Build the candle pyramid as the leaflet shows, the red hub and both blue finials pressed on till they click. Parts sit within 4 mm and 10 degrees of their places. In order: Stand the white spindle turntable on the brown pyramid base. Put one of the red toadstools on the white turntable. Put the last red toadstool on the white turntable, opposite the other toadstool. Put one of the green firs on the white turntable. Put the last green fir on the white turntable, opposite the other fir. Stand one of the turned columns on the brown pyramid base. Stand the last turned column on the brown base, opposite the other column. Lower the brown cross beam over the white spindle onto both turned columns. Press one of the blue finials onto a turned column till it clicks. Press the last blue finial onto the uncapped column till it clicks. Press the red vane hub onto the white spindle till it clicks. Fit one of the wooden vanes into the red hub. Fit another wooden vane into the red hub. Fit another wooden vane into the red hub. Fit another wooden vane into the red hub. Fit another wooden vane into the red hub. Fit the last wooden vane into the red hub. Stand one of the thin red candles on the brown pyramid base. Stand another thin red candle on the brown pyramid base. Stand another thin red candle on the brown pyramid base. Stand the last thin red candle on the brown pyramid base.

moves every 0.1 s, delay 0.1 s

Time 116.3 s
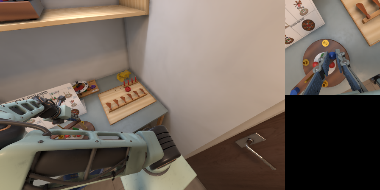C548 R387646323489594532596501529020e449533249

R500506500
R500506500
R500505500
hold
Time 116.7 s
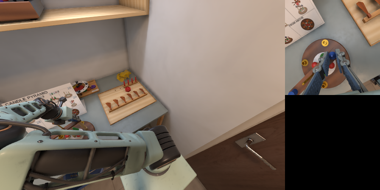C548 R387649323489594532596501529020e448534250

R500500500
hold
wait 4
R500503500
R500506500
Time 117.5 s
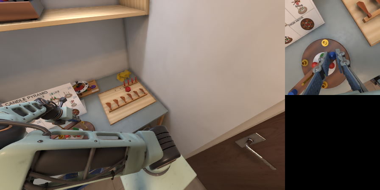C548 R387649323489594532596501529020e448534250

R501508500
R501511500
R501512499
R501512499
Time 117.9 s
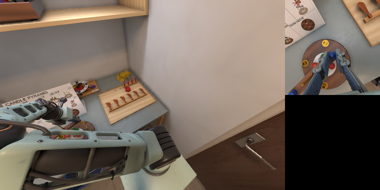C548 R387649324488594533596502529020e447535250

hold
R501511499
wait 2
R501512499
hold
R501509499
R501506499
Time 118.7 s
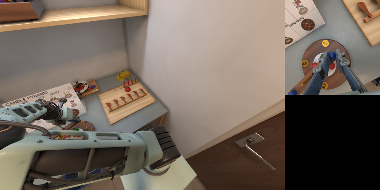C548 R387649324488594533596502529019e447535250

R501503500
R501501500
hold
hold
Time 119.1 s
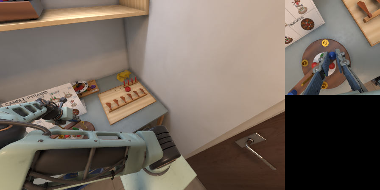C548 R387649323489594532596502529019e448534250

R501501500500500499514
hold
R500501500
hold
